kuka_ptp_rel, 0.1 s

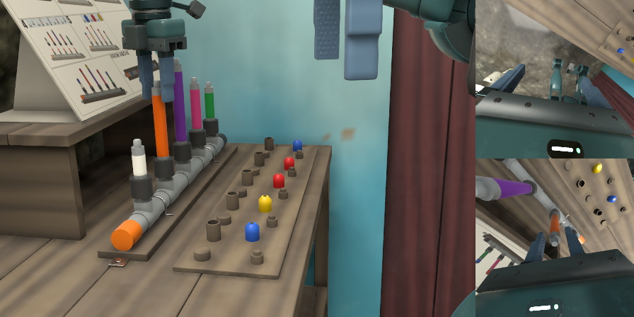R joints 107 35 -105 66 -75 92 -17, 575 -259 213, 0 0 -100, -72 69 0, 40. L joints 128 54 -98 112 -60 102 -120, 368 224 321, 0 0 -100, 0 -100 0, 110. Torso joints 359. Base. Camera 453 629 365, -1 -96 -29, -100 2 -4

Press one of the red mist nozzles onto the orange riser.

R: PTP_REL {A1 1.40, A2 -0.06, A3 0.41, A4 -0.35, A5 0.52, A6 1.55, A7 -0.64}
L: PTP_REL {A1 0.02, A2 -0.06, A3 0.01, A4 -0.05, A5 0.03, A6 0.03, A7 0.01}
